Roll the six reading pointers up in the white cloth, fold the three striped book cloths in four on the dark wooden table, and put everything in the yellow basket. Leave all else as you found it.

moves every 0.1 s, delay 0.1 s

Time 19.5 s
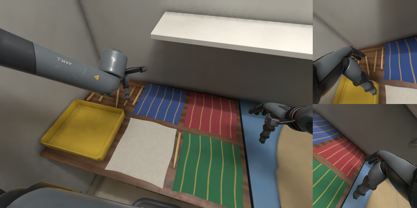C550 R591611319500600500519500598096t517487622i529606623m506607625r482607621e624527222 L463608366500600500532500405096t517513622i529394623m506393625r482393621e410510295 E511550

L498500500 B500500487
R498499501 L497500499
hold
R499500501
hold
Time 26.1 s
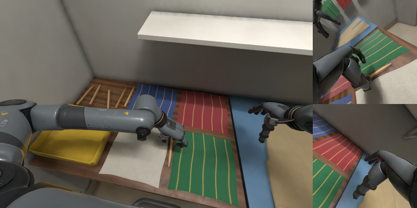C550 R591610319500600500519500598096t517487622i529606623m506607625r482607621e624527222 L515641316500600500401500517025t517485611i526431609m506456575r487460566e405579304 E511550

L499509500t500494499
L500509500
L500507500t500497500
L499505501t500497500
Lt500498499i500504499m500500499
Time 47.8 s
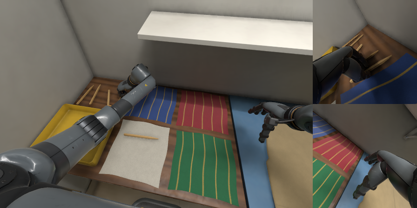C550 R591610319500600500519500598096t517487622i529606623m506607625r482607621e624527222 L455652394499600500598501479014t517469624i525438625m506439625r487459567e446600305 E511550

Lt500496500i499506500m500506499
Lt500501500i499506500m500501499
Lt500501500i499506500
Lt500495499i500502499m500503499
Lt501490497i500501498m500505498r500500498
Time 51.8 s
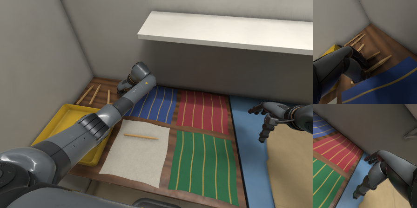C550 R591610319500600500519500598096t517487622i529606623m506607625r482607621e624527222 L455651395500600500599500485019t517470623i525435625m506435625r487459566e447598306 E511550

L500501500
hold
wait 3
L500501500
hold
L500501500
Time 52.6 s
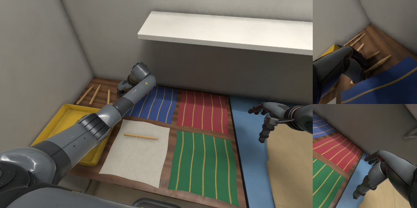C550 R591610319500600500519500598096t517487622i529606623m506607625r482607621e624527222 L455651395500600500599500485019t517470623i525435625m506435625r487459566e448599306 E511550

L500501500
L500502499
hold
L500501500
L500501500
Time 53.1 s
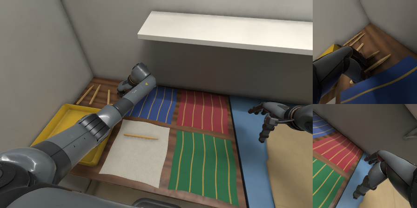C550 R591610319500600500519500598096t517487622i529606623m506607625r482607621e624527222 L455652394500600500599500485019t517470623i525435625m506435625r487459566e448599306 E511550

L500501500
L499501500
hold
hold
L500501500
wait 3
L500502500
hold
L500501500i500501500m500501500
Lt500496500i500505500m500505500
hold
Li500505500m500505500
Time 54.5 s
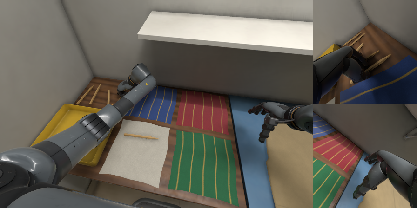C550 R591610319500600500519500598096t517487622i529606623m506607625r482607621e624527222 L455652395500600500599500485017t517470623i525436625m506437624r487459566e448599306 E511550

Lt500497500i499506500m500505500
Lt500497500m500505500
Lt500499501i499506500m500503500
Lt500499499i500502499m500501499
Lt501494498i500503498m500502498r500500498
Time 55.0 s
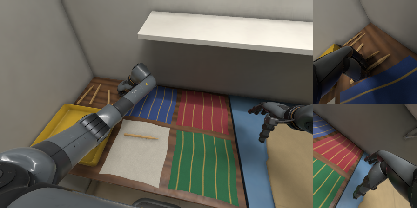C550 R591610319500600500519500598096t517487622i529606623m506607625r482607621e624527222 L455652395500600500599500485008t517467624i524442626m506443625r487459566e448599306 E511550

Lt501493497i500503498r500500497
Lt501493498i500504499m500503499
Lr500500497
Lr500500497
L500501500
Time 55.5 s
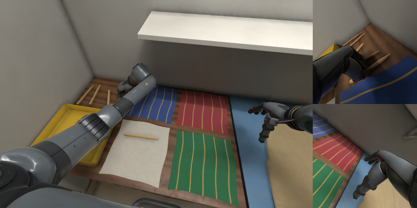C550 R591610319500600500519500598096t517487622i529606623m506607625r482607621e624527222 L455652395500600500599500485006t517466623i524443625m506443624r487459563e448599306 E511550

Lr500500497
hold
hold
L500499500r500499498
L500497500
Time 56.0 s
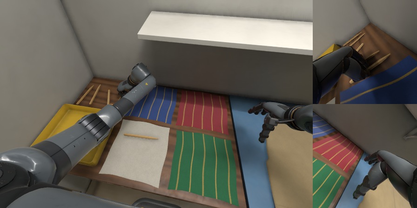C550 R591610319500600500519500598096t517487622i529606623m506607625r482607621e624527222 L455652395500600500599500485006t517466623i524443625m506443624r487459559e448599306 E511550

L500494500
L500492500
L499491500t499498500i500502499r500499500
L500490500t500499500m500501500
L500491500i500501500
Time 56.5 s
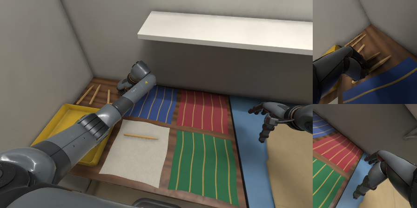C550 R591610319500600500519500598096t517487622i529606623m506607625r482607621e624527222 L455649395500600500599500485000t517460622i524446624m506446623r487458558e447599306 E511550

L500492500t500501502i500502501m500503501r500502509
Lt500500502
hold
L500500500t500496500
Lt499499500i500497501m500501499
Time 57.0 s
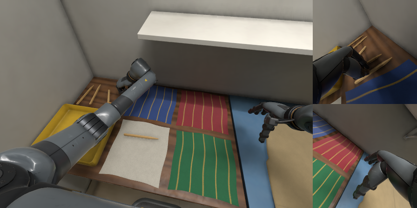C550 R591610319500600500519500598096t517487622i529606623m506607625r482607621e624527222 L455646394500600500599500485000t517461624i524448625m506449624r487460566e447598306 E511550

Lt499513502i501484503m500508490
Lt499529503i503468503m500513472
Lt501540501i504455499m500508458
Lt501539496m500501465
Lt501527495i502477495m500496481
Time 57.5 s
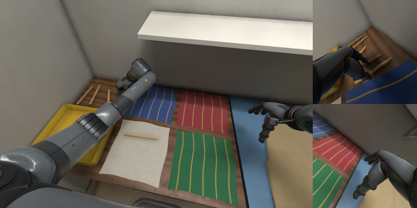C550 R591610319500600500519500598096t517487622i529606623m506607625r482607621e624527222 L455646395500600500599500485029t516485627i527417628m506462597r487460567e447598306 E511550

Lt500515496
Lm500498497
Lm500498497
Lt500491501i499510501
Lt500485501i498516501
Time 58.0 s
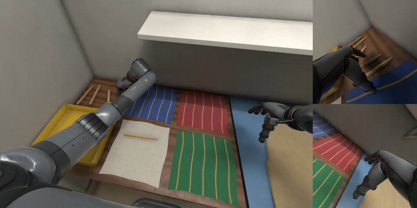C550 R591610319500600500519500598096t517487622i529606623m506607625r482607621e624527222 L455646395500600500599500485070t517512622i529394624m506457576r487460567e447598306 E511550

L500501500t500484497i499515499
L500502499t500487491i499512491
L500503499t500487485i499512485
L500503499t500488488i499511487
L500503499t500489492i499510492
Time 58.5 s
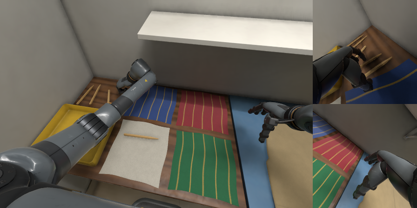C550 R591610319500600500519500598096t517487622i529606623m506607625r482607621e624527222 L455647394500600500599500485037t517490615i527418617m506456575r487460567e447598306 E511550

L500503500t500490497i499510497
L499503500500499500500t500489499i499511499
L500503500t500499500i500501500
L500503499t500498499i500501499m500500497r500500497
L500503499t500502500i500503500m500501500r500501500
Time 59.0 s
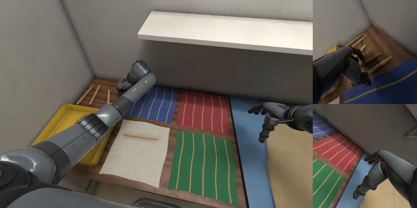C550 R591610319500600500519500598096t517487622i529606623m506607625r482607621e624527222 L455648394500600500599500486014t517475608i526433609m506456575r487460567e447599306 E511550

L500503499t500498500m500500501r500500501
L500503499t500497501
L499503499t500498500i500500501
L499503500t500498499i500502499m500500499r500500499
L500503500500499500500t500499500i500501500m500500499r500500499
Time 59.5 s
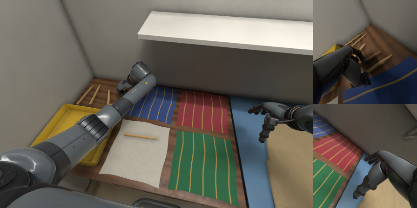C550 R591610319500600500519500598096t517487622i529606623m506607625r482607621e624527222 L455650394500600500599500486012t517474608i526435609m506456575r487460567e447599305 E511550

L500502499
L500502499t501497499i500503499m500500498r500500498
Lt500499500i500499500m500500501r500500501
L500501500r500500501
hold
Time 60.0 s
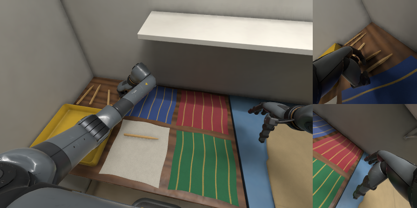C550 R591610319500600500519500598096t517487622i529606623m506607625r482607621e624527222 L455652393500600500599500486008t518472607i525438608m506456573r487460565e448599305 E511550

hold
hold
L500501500
L500503500
L500504500
L500505500
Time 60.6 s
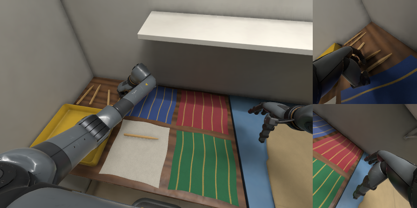C550 R591610319500600500519500598096t517487622i529606623m506607625r482607621e624527222 L455653393500600500599500486010t517472608i526435609m506456575r487460567e448599305 E511550

L500505500
L500505500
L500505500
L500504500
hold
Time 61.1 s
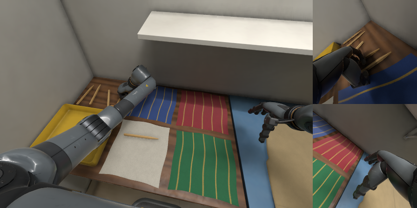C550 R591610319500600500519500598096t517487622i529606623m506607625r482607621e624527222 L455655394500600500599500486010t517472608i526436608m506456575r487460567e449599305 E511550

L500502500499500499500i500500501
hold
hold
L500501500500500500500
hold
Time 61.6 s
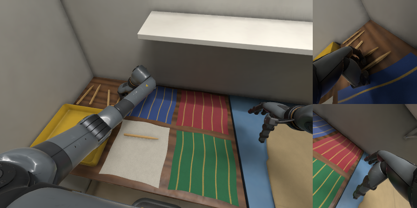C550 R591610319500600500519500598096t517487622i529606623m506607625r482607621e624527222 L455656394500600500599500486010t517472608i526436609m506456575r487460567e449599305 E511550

hold
L500500500
L499501500
hold
L500501499
L500501499
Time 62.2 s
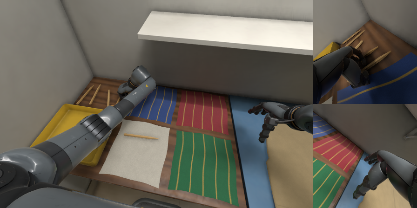C550 R591610319500600500519500598096t517487622i529606623m506607625r482607621e624527222 L455656394500600500599500486010t517472608i526436609m506456575r487460567e449599305 E511550

L500501500
L500501500
L500502500
hold
L500501500
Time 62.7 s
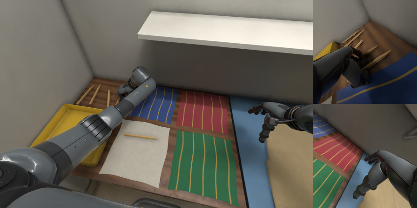C550 R591610319500600500519500598096t517487622i529606623m506607625r482607621e624527222 L455657394500600500599500486010t517472608i526436609m506456575r487460567e449599305 E511550

hold
Li500499500
L500502500
hold
L500501500
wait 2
Lt500496500i500504501
Lt500495500
Li500505500
Li500505500
